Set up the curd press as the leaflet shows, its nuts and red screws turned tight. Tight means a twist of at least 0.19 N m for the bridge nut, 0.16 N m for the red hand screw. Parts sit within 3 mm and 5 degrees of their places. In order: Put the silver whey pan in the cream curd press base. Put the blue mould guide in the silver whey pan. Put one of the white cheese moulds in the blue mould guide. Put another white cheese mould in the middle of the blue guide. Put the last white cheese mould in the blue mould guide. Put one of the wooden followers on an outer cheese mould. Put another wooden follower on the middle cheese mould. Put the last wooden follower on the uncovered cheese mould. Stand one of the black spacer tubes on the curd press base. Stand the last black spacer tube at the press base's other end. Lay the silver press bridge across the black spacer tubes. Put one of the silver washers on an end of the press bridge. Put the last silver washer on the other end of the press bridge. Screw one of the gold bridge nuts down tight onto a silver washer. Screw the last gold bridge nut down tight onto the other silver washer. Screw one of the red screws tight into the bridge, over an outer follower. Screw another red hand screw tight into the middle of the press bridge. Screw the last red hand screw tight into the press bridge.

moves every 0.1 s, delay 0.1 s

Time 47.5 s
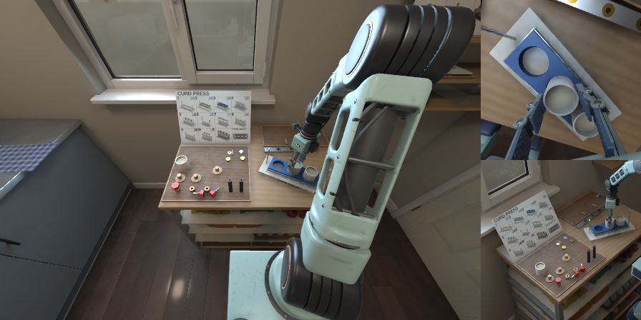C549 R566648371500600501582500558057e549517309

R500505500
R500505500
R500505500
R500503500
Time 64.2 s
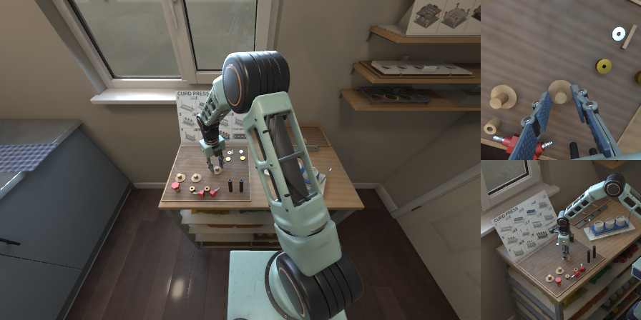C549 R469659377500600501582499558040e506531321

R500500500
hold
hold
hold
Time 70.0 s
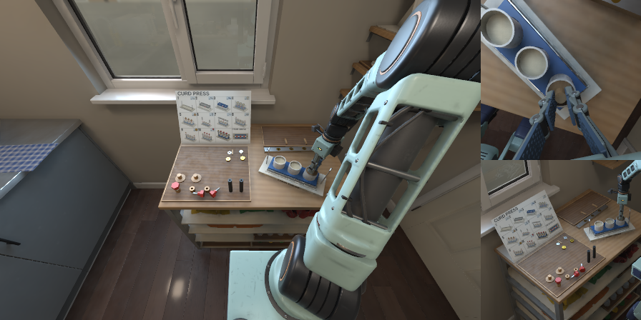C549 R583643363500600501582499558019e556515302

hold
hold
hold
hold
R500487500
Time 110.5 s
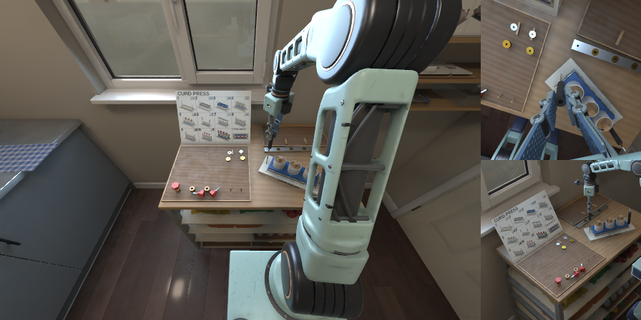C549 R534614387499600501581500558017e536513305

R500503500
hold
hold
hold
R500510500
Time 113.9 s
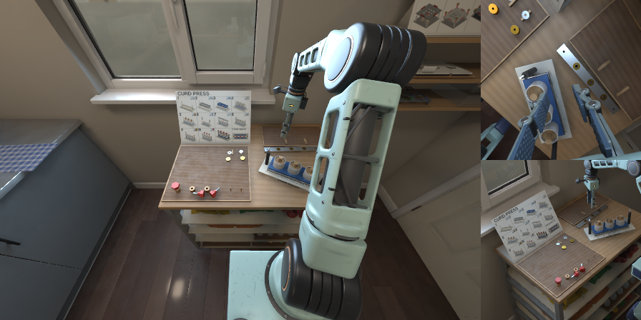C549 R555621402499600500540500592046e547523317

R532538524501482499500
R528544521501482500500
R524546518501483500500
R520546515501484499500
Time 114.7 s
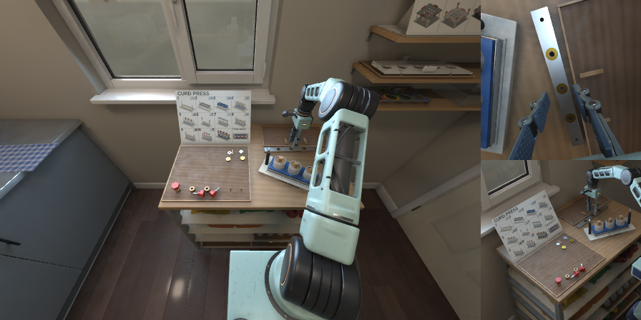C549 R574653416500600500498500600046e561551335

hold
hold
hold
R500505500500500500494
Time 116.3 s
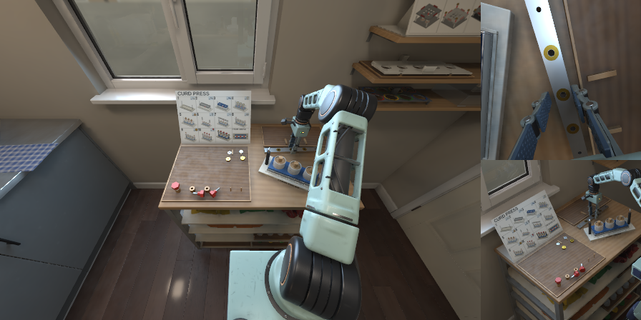C549 R574662414501600501497499600040e562553336

R500504499
hold
R500500500500500500483
hold
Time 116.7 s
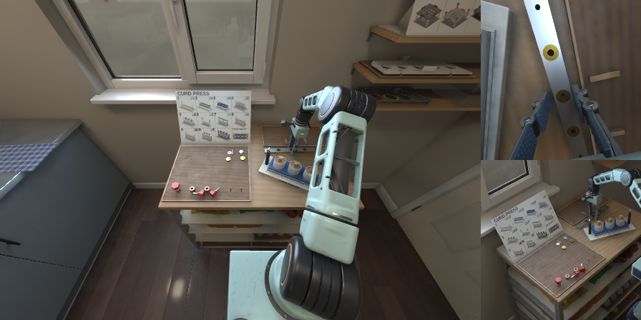C549 R574664414500600501497499600040e562554336

hold
R500500499
hold
hold
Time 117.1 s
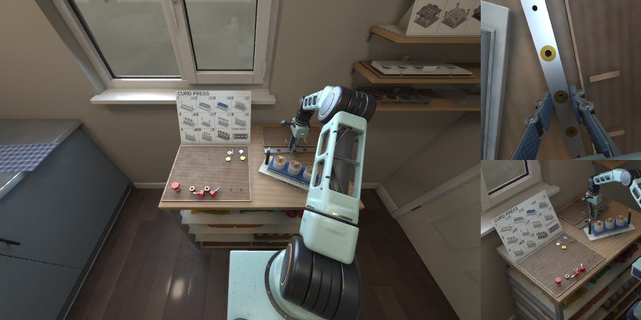C549 R574664414501600501497499600032e562553336

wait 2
R500488497500502501500
R499474493500504501500
R497458487500507500500
R495451479500510500500
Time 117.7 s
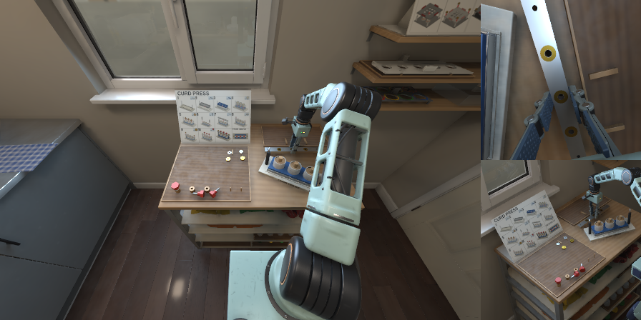C549 R574659412500600501500499600032e562549333

R494450474500512500500
R495450471499512500500e486459472
R494454468499512500500
R492457466499512500500
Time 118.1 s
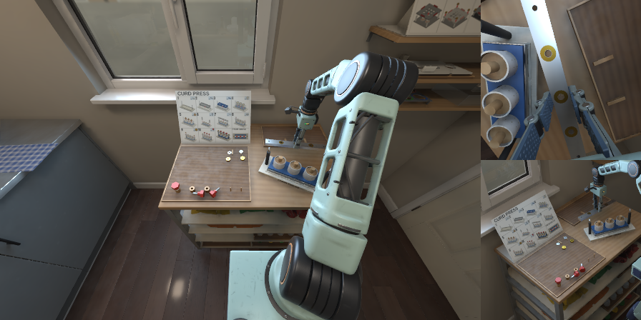C549 R572639402500600501517499599032e558532322

R492463460499513500500
R492469457499514500500
R491481455499513500500
R491493457499510500500
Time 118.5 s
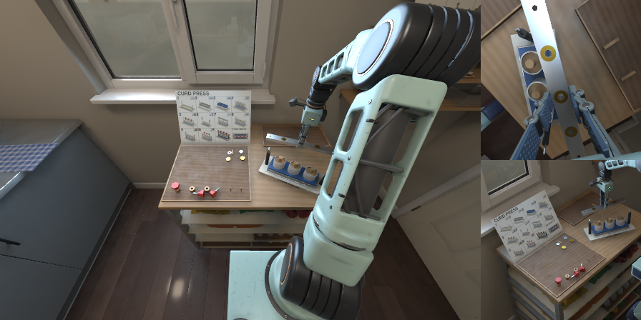C549 R569623385500600501536498593032e552516306

R494505469499506500500
R497510485
R499508496499501501500
hold
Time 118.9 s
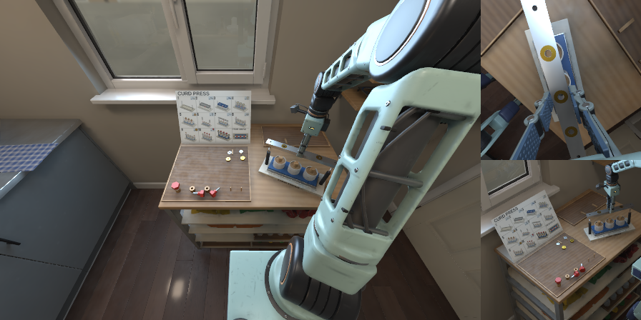C549 R566624372501600501545499589032e548510297

hold
R500499500
R500501500
R500504499499500500500
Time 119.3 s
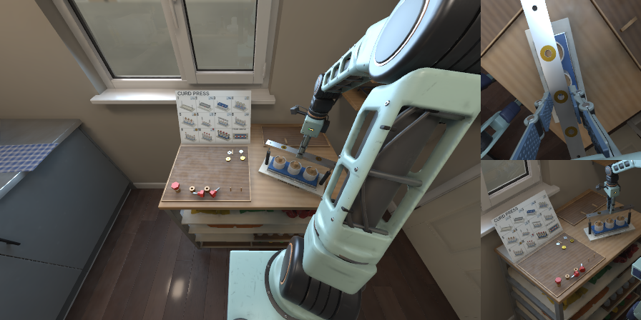C549 R566625372500600501546499589032e549510297

R499504499
R499504500
R500504500
R500504500499500500500
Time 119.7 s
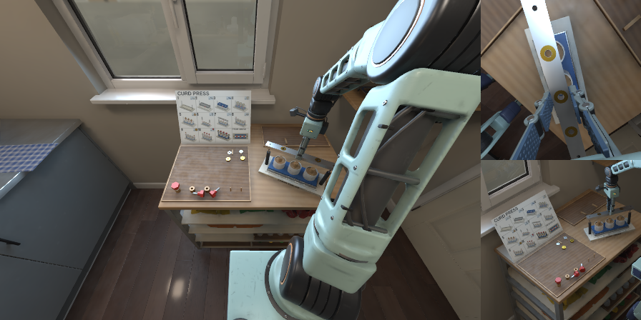C549 R566627371500600500546500589032e549511299

R500504500
R500504500
R500504499
R500504499
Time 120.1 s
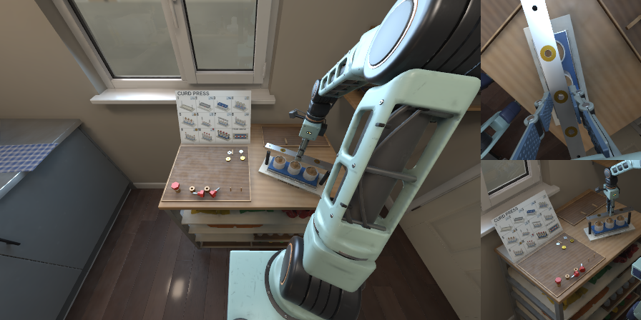C549 R566630371500600499546501589032e550512300

R500504499
R500504499
R499504499
R500499500
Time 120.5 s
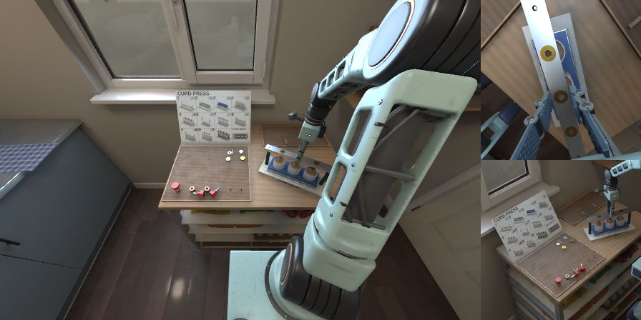C549 R566632371500600499546501589032e550512301

hold
hold
hold
hold
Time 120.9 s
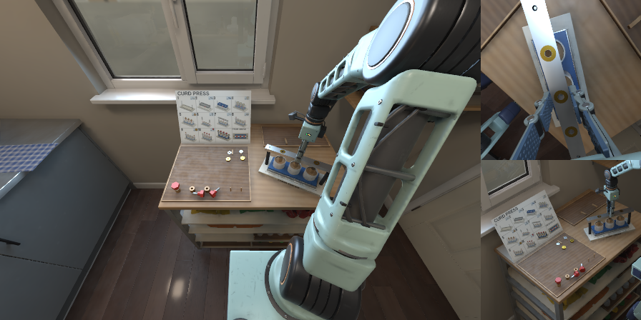C549 R566632371500600499546501589032e550512301

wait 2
R499500499
R499502499
R499504499
R499506500
R500499500500500500500
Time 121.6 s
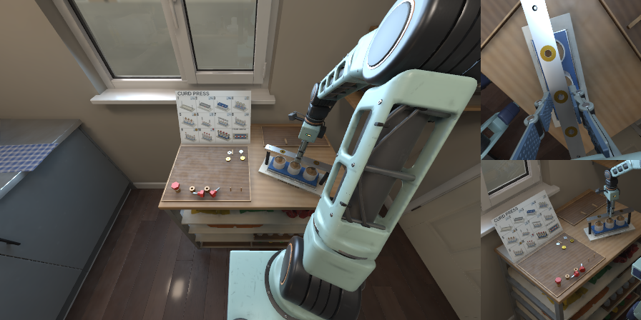C549 R566632372500600499546500589032e550512301

hold
hold
hold
hold
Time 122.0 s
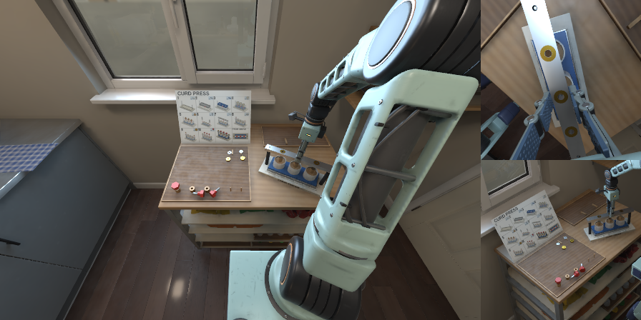C549 R566632371500600499546500589032e550512301

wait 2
R499501500
R499503500500501501500
R499505500
R500499501500500500500
R500499500
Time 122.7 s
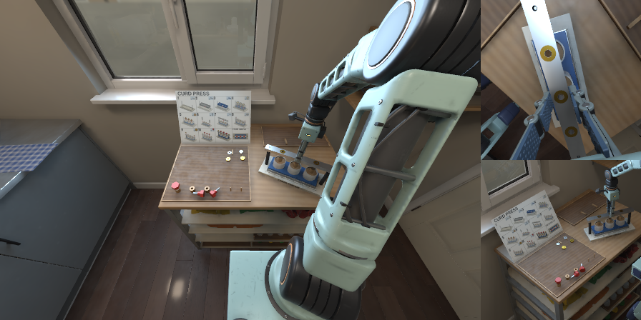C549 R566632372500600500546500589032e550512301

hold
hold
hold
hold
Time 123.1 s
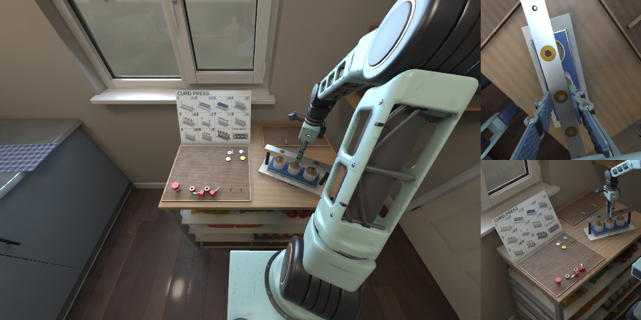C549 R566632371500600500546500589032e550512301

hold
R499494500
R499490500
R500488500
R500490499
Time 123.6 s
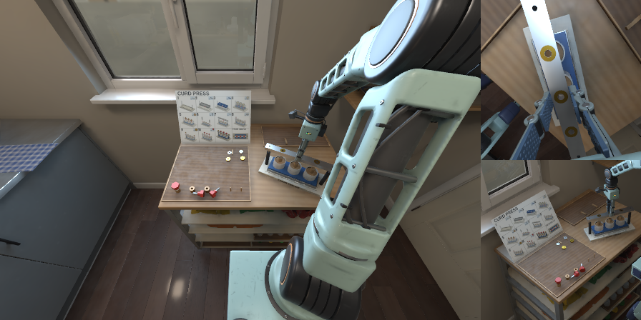C549 R566629371500600500546500589032e549512300

R500493499499500501500
R500497500
hold
R500499500
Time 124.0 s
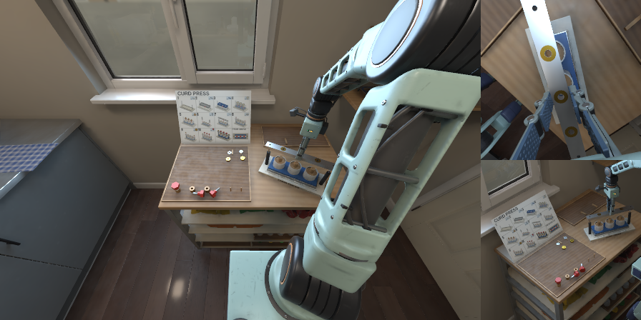C549 R566627371499600499546502589032e549511299

hold
R500501500
R500503500
R500504500
R500504500
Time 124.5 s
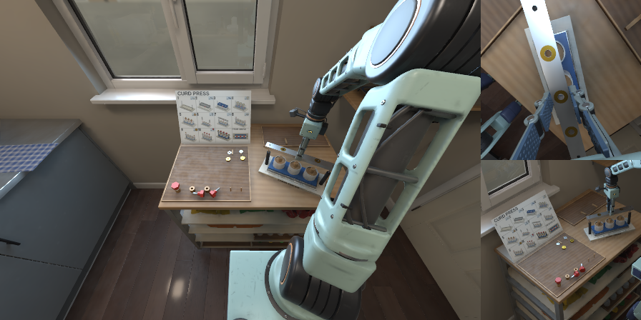C549 R566628371499600499546501589032e550512300

R500504500
R500504500
R500504499
R500504499
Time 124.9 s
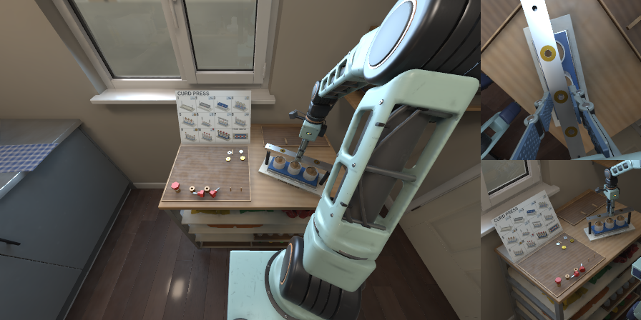C549 R566631372499600499546501589032e550512301

R500504500
R500506500
R500499500
hold
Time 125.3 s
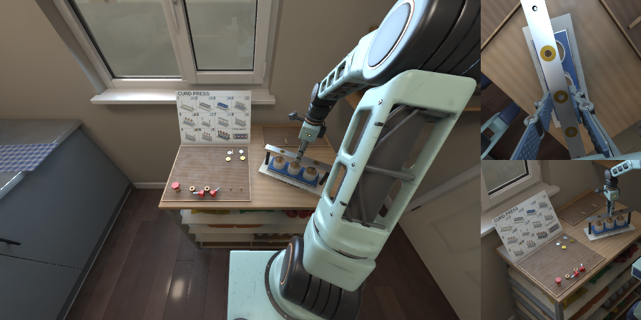C549 R566632372499600499546501589032e550513302

hold
hold
hold
hold
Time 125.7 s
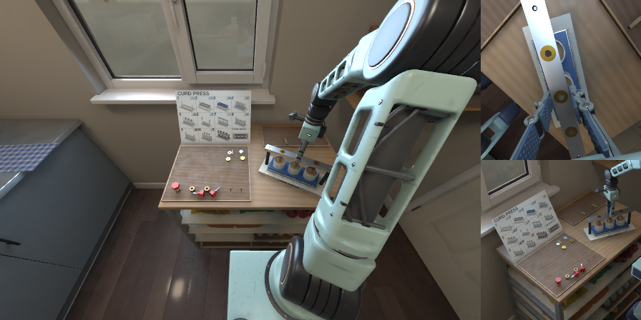C549 R566632371499600499546501589032e550513301

hold
R500500500
R500502500
R500502500
R500502499
R500502499
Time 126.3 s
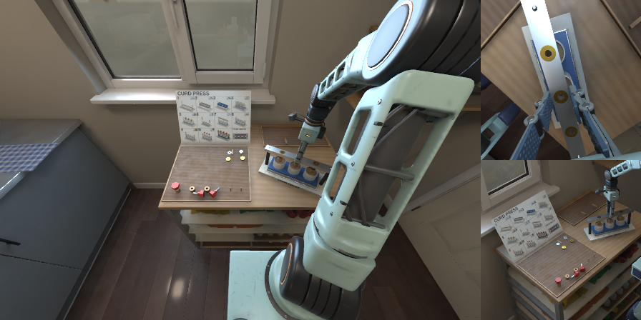C549 R566633372499600499546501589032e550513302

R500502500
R500502500
R499502500
R499502499
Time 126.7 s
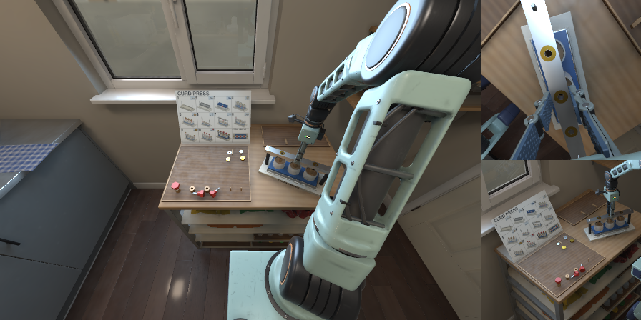C549 R566635371499600499546502589032e551513303

R500502499
R500502499
R500502499
R500502500
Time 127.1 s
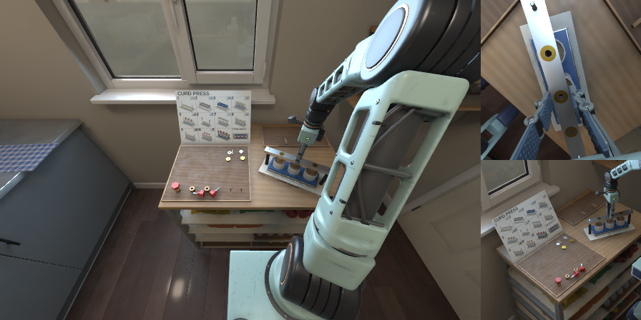C549 R566636372499600499546501589032e551514303

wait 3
R500502499
R500502498
hold
R499502499
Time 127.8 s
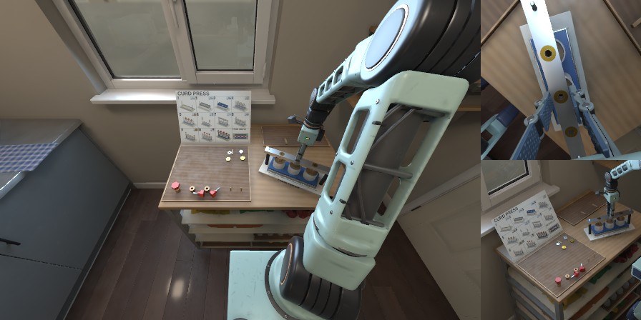C549 R566636372500600499546501589032e551514303

R498502500
R499502500
R500502500
hold
R500502501
R501502500
R502502499
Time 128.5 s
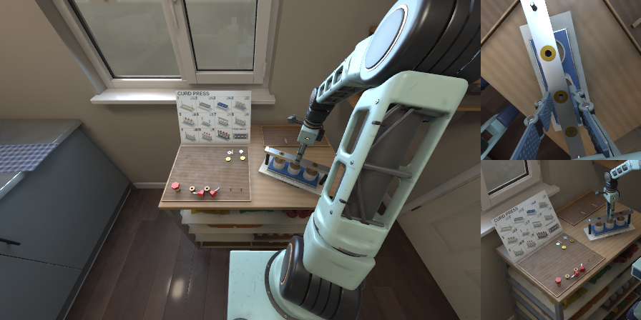C549 R566636372499600499546501589032e551514304

R501502498
R500502498
R501502497
R501502497
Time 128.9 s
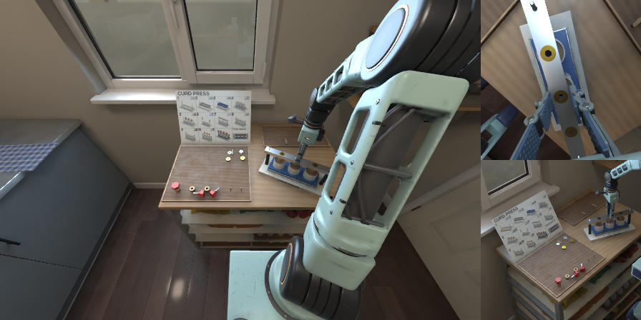C549 R566636372499600499546501589032e551514303

R500502497
R499502497
R498502497
hold
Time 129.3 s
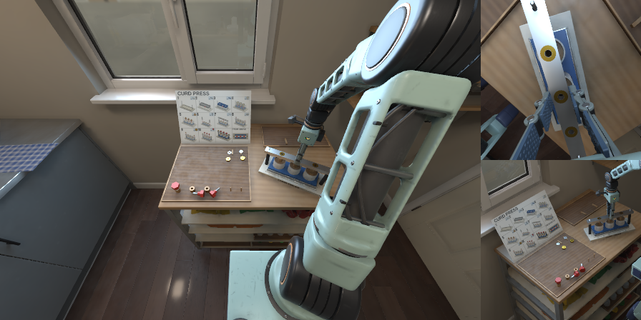C549 R566636371500600500546500589032e551513303

R497502497
R496502497
R495502498
R496503498
R496503499
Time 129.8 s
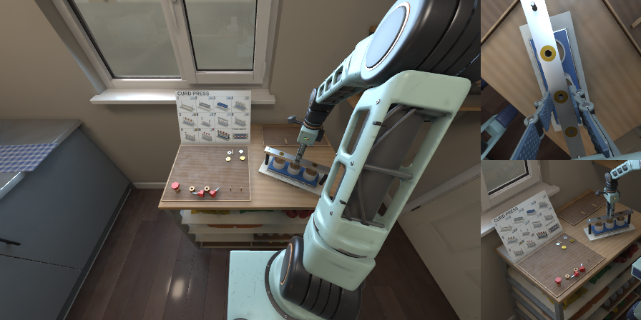C549 R565636372500600500546500589032e550513302

R496503499
hold
R497502500
R497502501
R498503501
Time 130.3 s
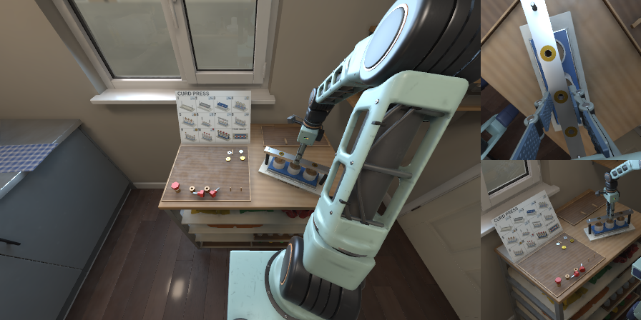C549 R565636372500600499546501589032e550513303

R499502501
hold
R500502501500500500500
R501502501
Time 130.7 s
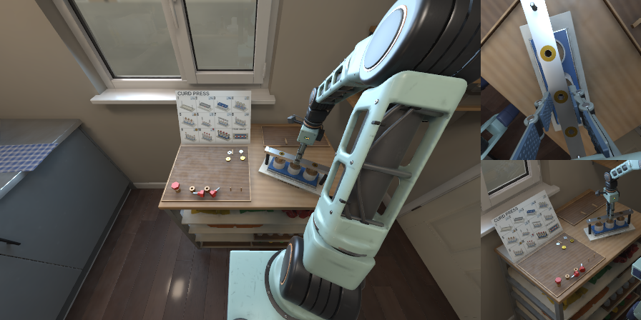C549 R566636372500600499546501589032e551514304

R501502499
R501502498
hold
R501502498
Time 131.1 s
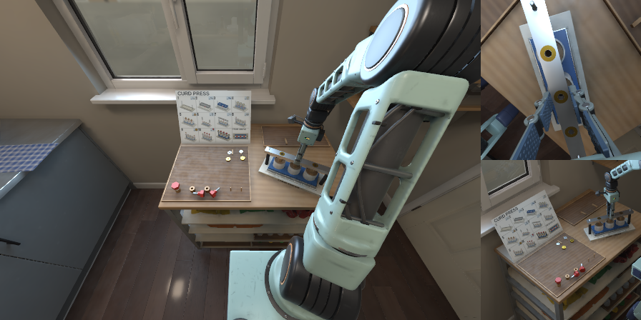C549 R566636372500600499546501589032e551514303

R500502498
R500502497
hold
R499502497
R498502497
